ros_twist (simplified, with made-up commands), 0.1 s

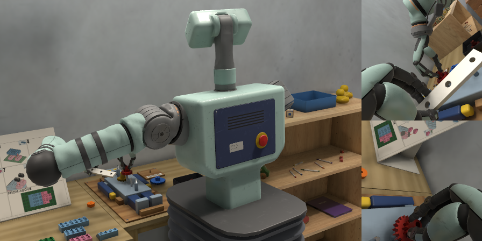R 475 107 118, 6 5 -100, 80 59 7, 6, tips 12 30 104, 21 47 106, 5 49 104. L 417 272 162, 19 -37 -91, -41 81 -42, 17, tips 13 -25 104, 20 -54 105, 6 -54 105. Base. Camera -1023 862 754, 80 -54 -27, -56 -83 -2

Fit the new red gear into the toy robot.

right_twist: {linear: {x: 0.001, y: 0.002, z: -0.020}, angular: {x: 0.00, y: 0.00, z: 0.00}}
right_gripper: {position: 0.000}
right_thumb: {thumb_x: 0.000, thumb_y: 0.000, thumb_z: 0.000}
right_index: {index_x: 0.000, index_y: 0.000, index_z: 0.000}
right_middle: {middle_x: 0.000, middle_y: 0.000, middle_z: 0.000}
left_twist: {linear: {x: 0.000, y: 0.000, z: 0.000}, angular: {x: 0.00, y: 0.00, z: 0.00}}
left_gripper: {position: 0.002}
left_thumb: {thumb_x: 0.000, thumb_y: 0.000, thumb_z: 0.000}
left_index: {index_x: 0.000, index_y: 0.000, index_z: 0.000}
left_middle: {middle_x: 0.000, middle_y: 0.000, middle_z: 0.000}
cmd_vel: {linear: {x: 0.000, y: 0.000}, angular: {z: 0.00}}
